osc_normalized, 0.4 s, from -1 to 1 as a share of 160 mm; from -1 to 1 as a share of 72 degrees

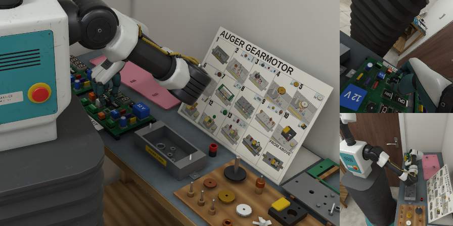R 292 -321 60, -1 0 -100, -24 97 0, 5, tips 15 31 125, 16 58 126, 7 44 68, -10 41 60, -21 40 55. Base. Camera -1057 158 1039, 72 -37 -58, -42 -91 6

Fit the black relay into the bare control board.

[-0.004, 0.004, -0.045, 0.000, 0.000, 0.000, 1.00, 0.000, 0.000, 0.000, 0.000, 0.000, 0.000, 0.000, 0.000, 0.000, 0.000, 0.000, 0.000, 0.000, 0.000, 0.000, 0.000, 0.000, 0.000]
